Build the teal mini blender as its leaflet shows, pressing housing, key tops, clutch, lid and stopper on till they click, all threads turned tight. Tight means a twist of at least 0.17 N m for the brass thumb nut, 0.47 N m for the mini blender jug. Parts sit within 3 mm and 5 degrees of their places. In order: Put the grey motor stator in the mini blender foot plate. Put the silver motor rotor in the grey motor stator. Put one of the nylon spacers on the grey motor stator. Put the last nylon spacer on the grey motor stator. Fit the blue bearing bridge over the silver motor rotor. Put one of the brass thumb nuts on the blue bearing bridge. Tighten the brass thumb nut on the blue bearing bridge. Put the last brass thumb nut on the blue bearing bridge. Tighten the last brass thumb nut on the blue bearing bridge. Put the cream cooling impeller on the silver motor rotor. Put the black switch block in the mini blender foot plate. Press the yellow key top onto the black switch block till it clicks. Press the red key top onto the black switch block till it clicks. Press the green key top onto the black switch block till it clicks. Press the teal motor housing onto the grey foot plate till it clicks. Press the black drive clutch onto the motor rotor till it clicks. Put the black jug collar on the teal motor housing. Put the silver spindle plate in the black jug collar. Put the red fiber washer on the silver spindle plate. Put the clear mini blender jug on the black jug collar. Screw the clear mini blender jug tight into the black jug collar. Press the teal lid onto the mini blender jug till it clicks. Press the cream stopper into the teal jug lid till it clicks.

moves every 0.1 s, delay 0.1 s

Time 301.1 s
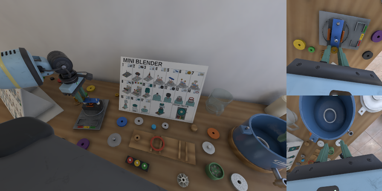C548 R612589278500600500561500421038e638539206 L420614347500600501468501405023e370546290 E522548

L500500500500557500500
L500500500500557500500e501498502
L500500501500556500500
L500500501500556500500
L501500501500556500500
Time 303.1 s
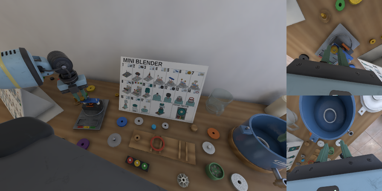C548 R612589278500600500561500421038e638539206 L420614347499600501597501524023e370545290 E522548

L501499500500524500500
hold
hold
L501500500500501500510
L501500500500501500508
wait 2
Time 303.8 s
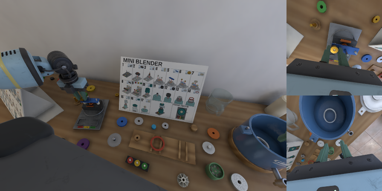C548 R612589278500600500561500421038e638539206 L420614347499600501600501493024e370546290 E522548

hold
hold
L499498500
L499492500
L500483500500499500505
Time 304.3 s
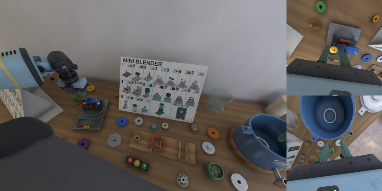C548 R612589278500600500561500421038e638539206 L420613347499600501600501493032e370545290 E522548

L501470501500496500500
L502461502500492500500e499490501
L504467504500487500500
L505479505501482500500
L505490506501481500500
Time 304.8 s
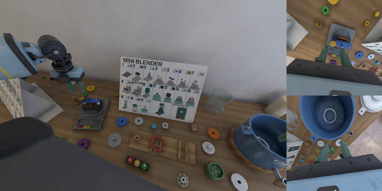C548 R612589278500600500561500421038e638539206 L421598348500600501600500504037e370542290 E522548

L506495506501480500500
L507499507501477501500
L507502508501472501500
L508504509501468501500
L509506509501466501500
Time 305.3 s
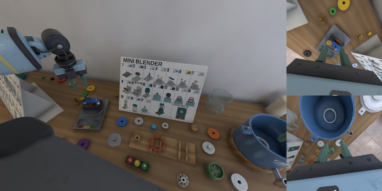C548 R612589278500600500561500421038e638539206 L424596352498600503589501545037e373542294 E522548

L510507509502465502500
L509507510502464502500e511499512
L509507510501464501500e512496513
L509508510501464501500e513498513
L509508509501465502500
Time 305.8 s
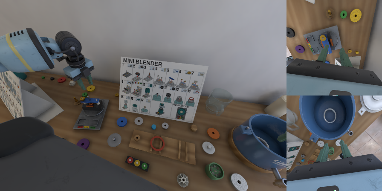C548 R612589278500600500561500421038e638539206 L430599357494600502538501593037e380541302 E522548

L510507509501465502500
L510508509500464502500
L510508509500464502500
L509508509500464502500
L509507509500464502500
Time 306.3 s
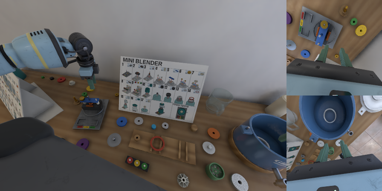C548 R612589278500600500561500421038e638539206 L435603362490599497473501596037e388542309 E522548

L510507508499464502500
L511507508499465502500e517500511
L510508509499465502500
L510507509499464501500
L510508508499464501500
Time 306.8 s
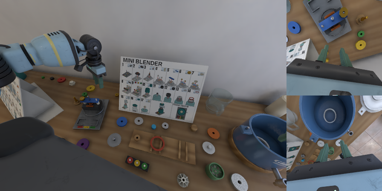C548 R612589278500600501561500421038e638539206 L440607366492599489423501564037e396544314 E522548

L511507509499465501500
L512508509498465501500
L512508509498465501500
L512509509499467500500
L514511509499470500500
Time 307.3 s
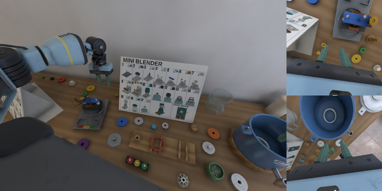C548 R612589278500600500561500421038e638539206 L446612371501598482400500497037e404548318 E522548

L517518509499469500500
L520524509498469500500e518510506
L516524507498476499500e515509504
L511518504499484499500
L505510501500492500500
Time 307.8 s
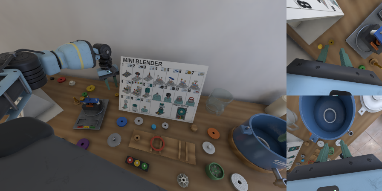C548 R612589278500600501561500421038e638539206 L455623376511598482414500449037e412553320 E522548

L502504500
hold
L500500500
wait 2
L502516499
L504531497
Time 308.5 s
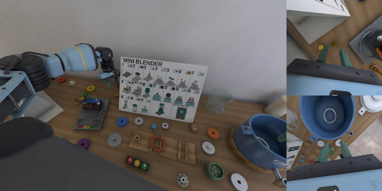C548 R612589279500600500561500421038e638539206 L456625376511598483416500445037e413554321 E522548

L504532496
L503522497
L501512498
hold
hold
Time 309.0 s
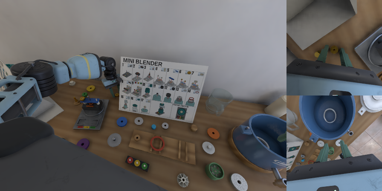C548 R612589278500600500561500421038e638539206 L457637375511598483416500445037e415559321 E522548

L500500500
hold
hold
hold
L500501500
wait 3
L500500500500500500493
hold
hold
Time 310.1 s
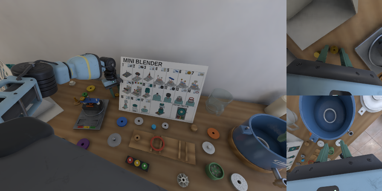C548 R612589278500600500561500421038e638539206 L457637375511598483416500445030e415560321 E522548

L500500500500500500493
hold
L500500500500500500493
hold
L500500500500500500493
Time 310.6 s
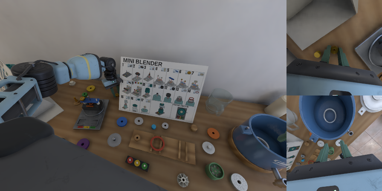C548 R612589278500600500561500421038e638539206 L457637375511598483416500445023e415560321 E522548

L500496500
L499489501
L498478503
L496467506
L494460502500495500500
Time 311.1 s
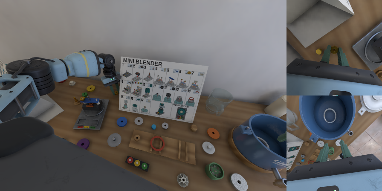C548 R612589278500600500561500421038e638539206 L456629376511598483416500445023e414556321 E522548

L492459492500486500500
L487463480500479500500
L482468469499475500500
L478473462499474499500
L476477460499473499500
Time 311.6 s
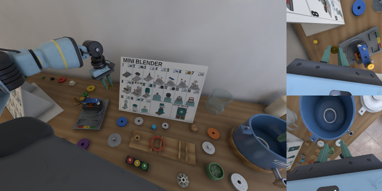C548 R612589278500600500561500421038e638539206 L450611367516598488438501421023e397548315 E522548

L476482460499474500500
L478487461498475500500
L483493469499480500500
L489501480499488500500
L495505490499494500500
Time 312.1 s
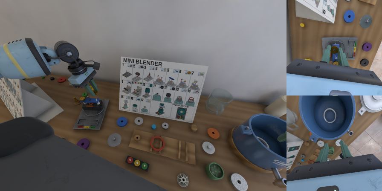C548 R612589279500600501561500421038e638539206 L439604348520598496476501403023e375544297 E522548

hold
hold
hold
L500508501
L501515501
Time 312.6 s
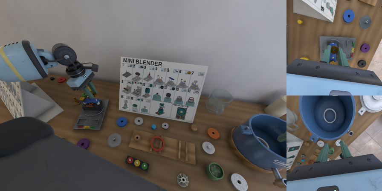C548 R612589279500600500561500421038e638539206 L438606346520598496479500402023e373545295 E522548

L501516501501500500500
L501511500
L500510500
L500511500e501498502
L500508500
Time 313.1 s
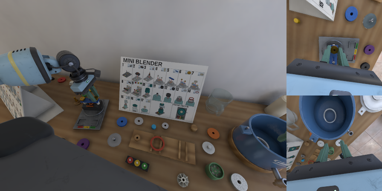C548 R612589278500600500561500421038e638539206 L439613346520598496479501402023e374545295 E522548

hold
hold
hold
L500503500500500500510
L500503500500500500509
hold
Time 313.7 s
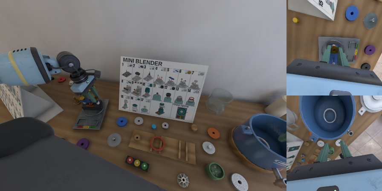C548 R612589278500600501561500421038e638539206 L439613346520598496479501402025e374545295 E522548

hold
L500499500500500501500
L499499500501500506500
L499499501503500511500
L500499500503500513500
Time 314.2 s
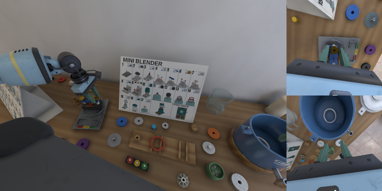C548 R612589278500600500561500421038e638539206 L438613346515599497479500402032e376545297 E522548

L500498500503500513500
L499499500502500508500
hold
hold
hold
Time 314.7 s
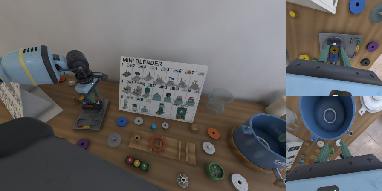C548 R612589278500600500561500421038e638539206 L438613346500600501479501402032e378544300 E522548

L500500500500485500500
L500500500500471500500
L500500500499465500500
L500500500499467500500
L501500500500479500500
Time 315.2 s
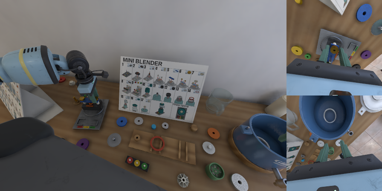C548 R612589278500600500561500421038e638539206 L438613346500600500519500402032e378545300 E522548

hold
hold
L500500500500500500493
hold
hold
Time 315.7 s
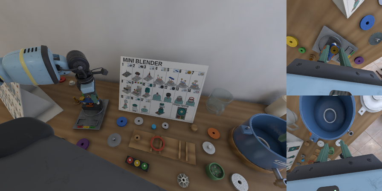C548 R612589278500600500561500421038e638539206 L438613346500600501532500405031e378545300 E522548

L500500500500501500493
hold
L500500500500500500500
L500500500500503500500
L500500500500523500493
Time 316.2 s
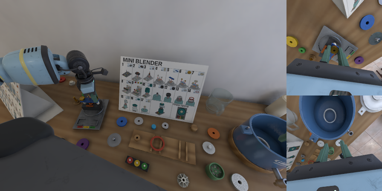C548 R612589278500600500561500421038e638539206 L438613346500600501531500405023e378545300 E522548

L500500500500544500500
L500500500500554500500e500497500
L500500500500556500500
L500500500500556500500
L500500500500557500500
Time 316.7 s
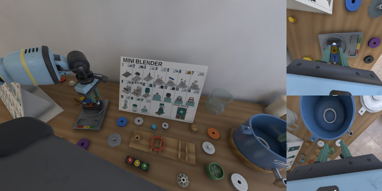C548 R612589278500600500561500421038e638539206 L438614346500600500450500414023e379545300 E522548

L500500500500556500500e501498501
L500500500500556500500
L500500500500556499500
L499500500500557499500
L499500500500557500500
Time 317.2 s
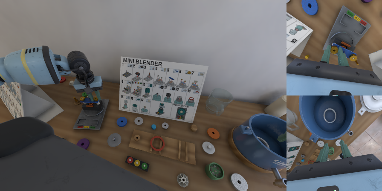C548 R612589278500600500561500421038e638539206 L438614347500600500401500489023e379545300 E522548

L499500500500556500500e501497501
L499500500500556500500
L499500500500556500500
L499500500500556500500
L499500500500556500500
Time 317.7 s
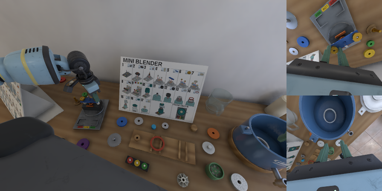C548 R612589278500600500561500421038e638539206 L438614346500600500449500586023e379545300 E522548

L499500500500556500500e501497501
L499500500500557500500
L499500500500557500500
L499500500500556500500
L499500500500556500500
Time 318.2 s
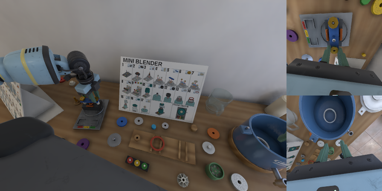C548 R612589278500600500561500421038e638539206 L438614346500600501549500587023e378545300 E522548

L499500500500556500500e500498500
L499500500500556500500
L499500500500556500500
L499500500500556500500
L499500500500556500500e500498500
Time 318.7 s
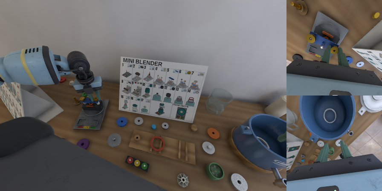C548 R612589278500600500561500421038e638539206 L438614346500600501599500513023e378545300 E522548

L499499500500556500500
L499499500500553500500
L499499500500534500500
hold
hold
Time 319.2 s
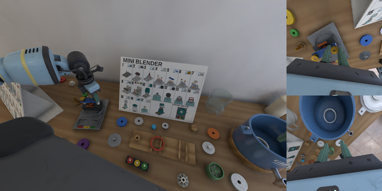C548 R612589278500600500561500421038e638539206 L438614346500600501571501429023e378545300 E522548

hold
L499499500500500500510
L499499500500500500509
hold
hold
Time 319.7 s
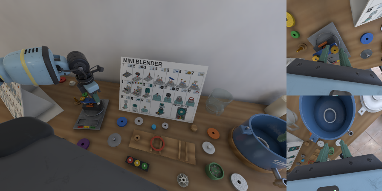C548 R612589279500600500561500421038e638539206 L438614346500600501570501429032e378545300 E522548

L501500500500488500500
L501500500499467500500
L500500500499452500500e502498502
L500501500500448500500
L500500500500447500500
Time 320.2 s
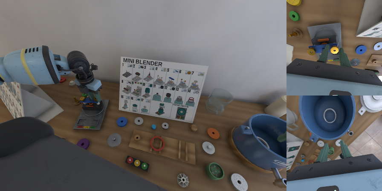C548 R612589278500600500561500421038e638539206 L438614347500600500598500481032e379544300 E522548

L500500500500447500500
L500500500500447500500
L500500500500447500500e500498500
L500500500500446500500
L500500500500446500500
